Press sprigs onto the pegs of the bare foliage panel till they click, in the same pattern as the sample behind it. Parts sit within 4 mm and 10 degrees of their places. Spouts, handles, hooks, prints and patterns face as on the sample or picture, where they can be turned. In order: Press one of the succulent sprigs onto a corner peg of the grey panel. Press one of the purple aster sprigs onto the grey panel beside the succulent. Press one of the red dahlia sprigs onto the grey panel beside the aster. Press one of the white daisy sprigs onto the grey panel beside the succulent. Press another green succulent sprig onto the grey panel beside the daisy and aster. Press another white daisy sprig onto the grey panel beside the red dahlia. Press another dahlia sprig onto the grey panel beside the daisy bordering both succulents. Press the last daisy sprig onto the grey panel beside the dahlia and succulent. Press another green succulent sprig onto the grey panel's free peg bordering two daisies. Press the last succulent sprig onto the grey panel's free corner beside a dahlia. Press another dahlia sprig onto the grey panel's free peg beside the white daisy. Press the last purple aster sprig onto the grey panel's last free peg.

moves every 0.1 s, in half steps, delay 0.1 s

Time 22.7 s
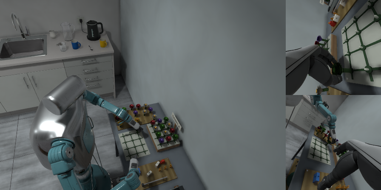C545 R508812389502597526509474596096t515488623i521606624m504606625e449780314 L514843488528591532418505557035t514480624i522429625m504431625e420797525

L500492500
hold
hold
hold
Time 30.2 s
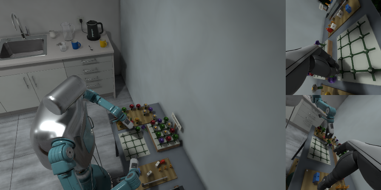C545 R508812389502597526509474596096t515488623i521606624m504606625e449780314 L499838483519594527418500557000t515459624i521448626m504447625e415795530

hold
Li499503499
Lt501496499
hold
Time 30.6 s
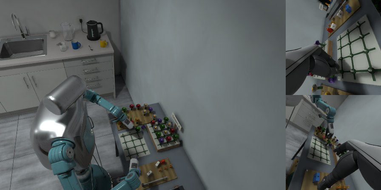C545 R508812389502597526509474596096t515488623i521606624m504606625e449780314 L499838483519594527418500557000t515459625i521449626m504448625e415795530

hold
hold
hold
hold
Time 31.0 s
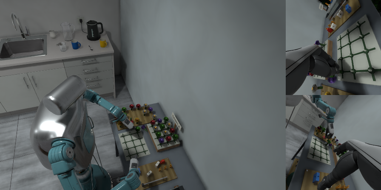C545 R508812389502597526509474596096t515488623i521606624m504606625e449780314 L499838483519594527418500557000t515458625i521449626m504448625e415795530

hold
hold
hold
hold
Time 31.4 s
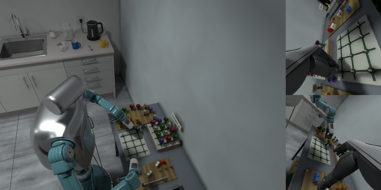C545 R508812389502597526509474596096t515488623i521606624m504606625e449780314 L499838483519594527418500557000t515458625i521449626m504448625e415795530

L508488506496494500500
L517478515492486500500t500502500i500497500m500495501
L523480519488478502500t500516501i500485501m500483501
L525488521484472501500t501523501i501476501m500478501
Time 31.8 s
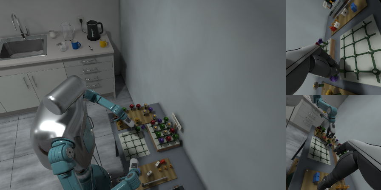C545 R508812389502597526509474596096t515488623i521606624m504606625e449780314 L502835485516596523413503549003t515462625i521445626m504442626e416795530

L523494519482468501500t500527500i500475500m500477500
L521496519482468501500t500518499i500482499m500485499
L519498519482468501500
L519498519482468501500i500496499
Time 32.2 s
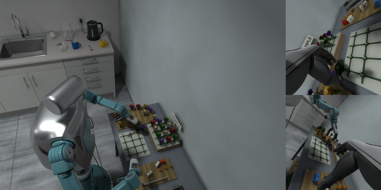C545 R508812389502597526509474596096t515488623i521606624m504606625e449780314 L507834489510599513404507526052t515487625i521420626m504420625e417798526

L519498517482468501500
L519498517482468501500m500499500
L517498517482468501500
L517500515482468501500
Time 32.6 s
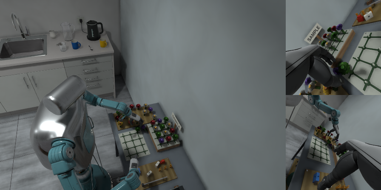C545 R508812389502597526509474596096t515488623i521606624m504606625e449780314 L511833492507600501400507502054t515488625i521419625m504419625e418800522

L517500515482468501500
L517500517484468501500
L517500517484468501500
L515502515482468501500
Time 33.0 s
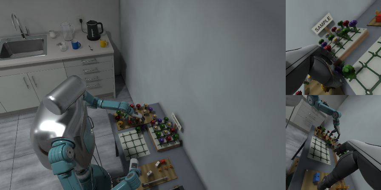C545 R508812389502597526509474596096t515488623i521606624m504606625e449780314 L515833495507599489403504477054t515488625i521419625m504418625e419802517

L515502517482468501500
L517502517482468501500
L517502517482468501500
L517504517482468501500
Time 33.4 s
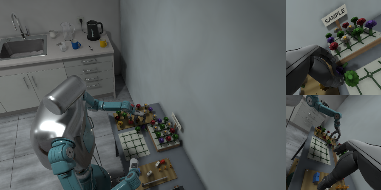C545 R508812389502597526509474596096t515488623i521606624m504606625e449780314 L518834498510597477411498454054t515488625i521419625m504418625e422804511

L517506517484468501500
L517508517484468501500
L517510517482468501500
L519512517482468501500
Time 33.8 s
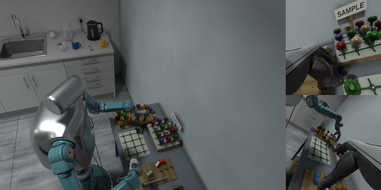C545 R508812389502597526509474596096t515488623i521606624m504606625e449780314 L522835501515593467425489435054t515488625i521419625m504418625e425805506

L519520519484470501500
L517526517486474501500
L514532513492484500500
L510530508
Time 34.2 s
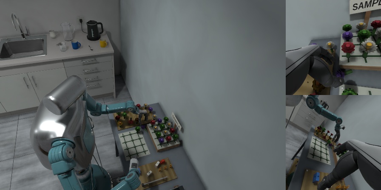C545 R508812389502597526509474596096t515488623i521606624m504606625e449780314 L526841504521590461438481424054t515488625i521419625m504418625e428805502

L504520504
hold
hold
hold
L498514498
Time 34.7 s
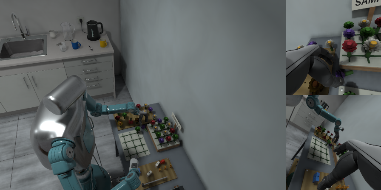C545 R508812389502597526509474596096t515488623i521606624m504606625e449780314 L527843505521590462438482424054t515488625i521419625m504418625e428805502

L496530496e494502504
L494536496e491500514
L494534496e491498518
L494534496e494498510
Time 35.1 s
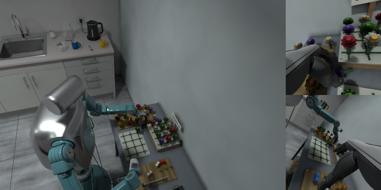C545 R508812389502597526509474596096t515488623i521606624m504606625e449780314 L526849504521590462438482424054t515488625i521419625m504418625e427805504

L496530496e496500500
L498518498e498502498
Le500502498
hold
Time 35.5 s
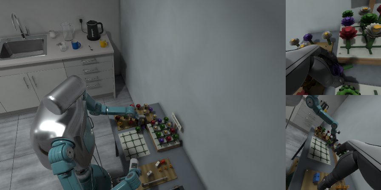C545 R508812389502597526509474596096t515488623i521606624m504606625e449780314 L525854503521590462438482424054t515488625i521419625m504418625e426805504

Lt500497500i500503500m500503500
Lt500495500i500505500m500505500
Lt500495500i500505500
Lt500495500i500505500m500505500
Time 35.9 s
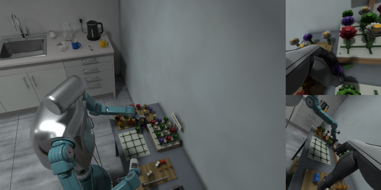C545 R508812389502597526509474596096t515488623i521606624m504606625e449780314 L525854503521590462438482424047t515484625i521423625m504422625e426805504

Lt500496500i500505500m500505500
Lt500496500i500505500m500505500
Lt500500499i500501500m500505500
Lt500501500m500505500
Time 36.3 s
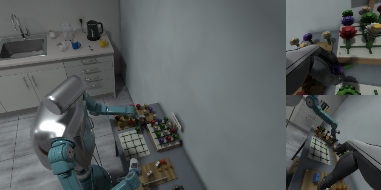C545 R508812389502597526509474596096t515488623i521606624m504606625e449780314 L525854503521590462438482424040t515482625i521426626m504428625e426805504

Lm500505500
Lm500505500
Lm500505500
Lt500498500i500501500m500501500
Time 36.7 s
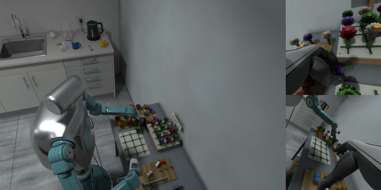C545 R508812389502597526509474596096t515488623i521606624m504606625e449780314 L525854503521590462438482424039t515484625i521426626m504433626e426805504

Lt500493499i500503499
hold
Li500503500m500502499
Lm500503499
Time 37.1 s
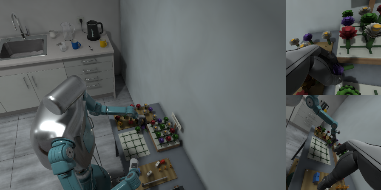C545 R508812389502597526509474596096t515488623i521606624m504606625e449780314 L525854503521590462438482424036t515481624i521427625m504432626e426805504

Lt500495500i500504500m500504499
hold
Lt500494499
Lt500494499
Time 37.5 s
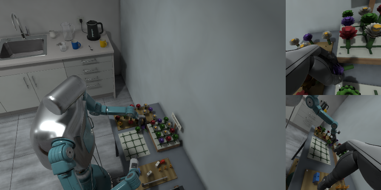C545 R508812389502597526509474596096t515488623i521606624m504606625e449780314 L525854503521590462438482424035t515481625i521429625m504433626e426805504

L500498502t500495499
L498492502t500496500i500502500
L500480502498500502500
L500472500
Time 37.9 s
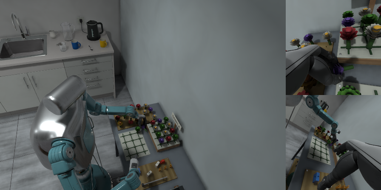C545 R508812389502597526509474596096t515488623i521606624m504606625e449780314 L525852504520590461438481424034t515480625i522429626m504434626e426805505

L500460500
L498450498502502500500
L496442496504504500500
L492440492506506500500
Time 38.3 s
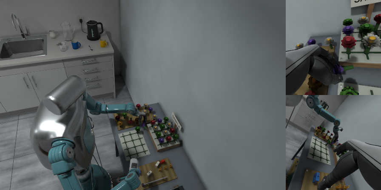C545 R508812389502597526509474596096t515488623i521606624m504606625e449780314 L525842503520590462437482424033t515480625i522429626m504434626e426804506

L490450490514514501500
L492462490522522501500
L492470488526524501500t500495499i499504499m501504499
L490474488526526501500
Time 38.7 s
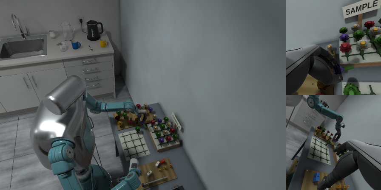C545 R508812389502597526509474596096t515488623i521606624m504606625e449780314 L522833501515595473427492432033t515480625i521430626m504434626e427804509

L488478488526526503500
L489480486528526503500
L487482483528526501500
L485486483526526501500
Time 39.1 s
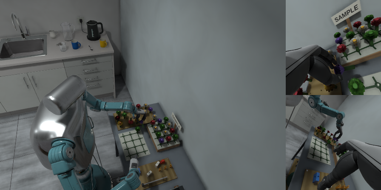C545 R508812389502597526509474596096t515488623i521606624m504606625e449780314 L520828499511599491415504447030t515479624i521431625m505437625e426802512

L485490485526526501500
L485490485526524501500
L485492483526524503500
L483494483526526503500
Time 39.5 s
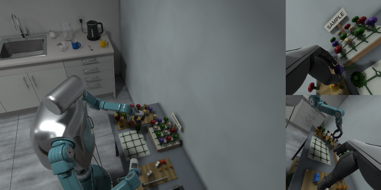C545 R508812389502597526509474596096t515488623i521606624m504606625e449780314 L516826496509599509407512465030t515479624i521431625m505437625e425801515

L483496481526526501500e497492520
L483498483526526501500
L483500483526526501500
L483500483526526501500
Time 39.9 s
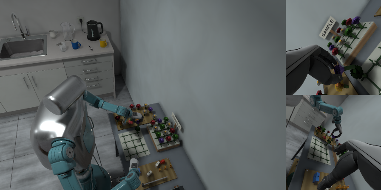C545 R508812389502597526509474596096t515488623i521606624m504606625e449780314 L512826493512596527402516487030t515478624i521431625m505437625e424800519

L483502481526524503500
L483504483526524503500
L481504483526526501500
L479504483526526501500
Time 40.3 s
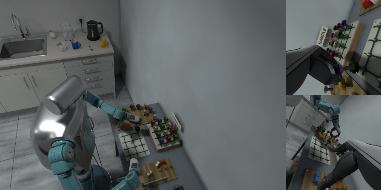C545 R508812389502597526509474596096t515488623i521606624m504606625e449780314 L509826490518589542402516509030t515478624i521431625m505437625e423799521

L479506483528526501500
L481508481528526501500
L481510481526524503500
L479514483526524503500
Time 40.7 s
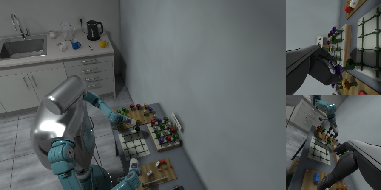C545 R508812389502597526509474596096t515488623i521606624m504606625e449780314 L505827487527579555405511530029t515478624i521431625m505437625e422798523

L479516483526526501500
L479520483526526501500
L479530485524522501500
L481538485518518501500e494500502
